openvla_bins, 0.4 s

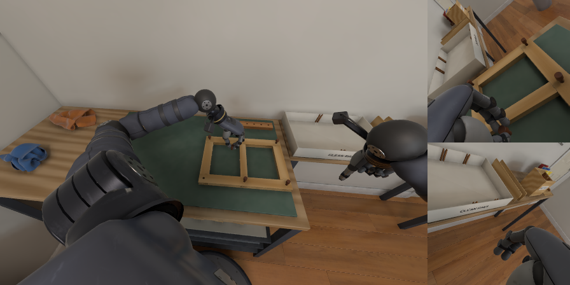R 410 87 452, 0 69 73, 90 -31 30, 57, tips 15 10 124, 24 82 125, 7 83 125, -10 41 66, -22 39 59. L 76 10 625, 0 68 74, -100 -3 3, 6, tips 15 -36 124, 24 -57 125, 6 -57 125, -10 -42 56, -22 -42 51. Base. Camera 561, 0 -68 -73

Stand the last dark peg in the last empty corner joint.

128 128 128 128 128 128 152 128 128 128 128 128 128 128 128 128 128 128 128 128 128 128 104 145 113 128 140 140 0 128 128 128 128 128 128 128 128 128 128 128 128 128 128 128 128 128 128
